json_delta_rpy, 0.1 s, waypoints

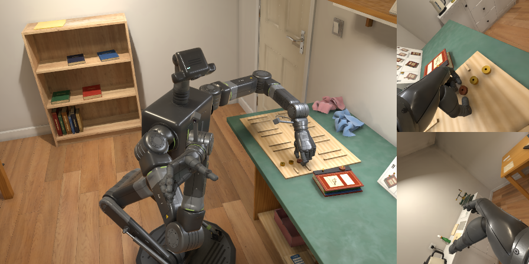R 381 -480 391, 78 -62 4, -62 -78 0, 96, tips 15 -12 123, 21 106 124, 4 106 125, -13 107 122, -28 104 102. L 479 245 6, 0 0 -100, -59 80 0, 22, tips 17 -21 107, 17 -72 108, 7 -44 74, -10 -40 66, -21 -39 60. Base. Camera 758 -1066 955, -44 74 -51, 88 48 -6

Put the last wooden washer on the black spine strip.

{"right": {"position": {"x": 0.1, "y": -0.8, "z": -0.4}, "rotation": {"roll": 0.0, "pitch": -0.1, "yaw": 0.0}}, "left": {"position": {"x": 0.0, "y": 0.3, "z": -2.5}, "rotation": {"roll": -0.1, "pitch": 0.1, "yaw": 0.5}, "grip": 0.16, "thumb": {"thumb_x": 0.0, "thumb_y": -5.0, "thumb_z": 0.0}, "index": {"index_x": 0.0, "index_y": 5.0, "index_z": 0.0}, "middle": {"middle_x": 0.0, "middle_y": 0.0, "middle_z": -0.3}, "ring": {"ring_x": 0.0, "ring_y": 0.1, "ring_z": 0.0}, "little": {"little_x": 0.6, "little_y": 0.0, "little_z": -0.6}}, "base": {"forward": -0.1, "left": -0.1, "turn_left": 0.0}}
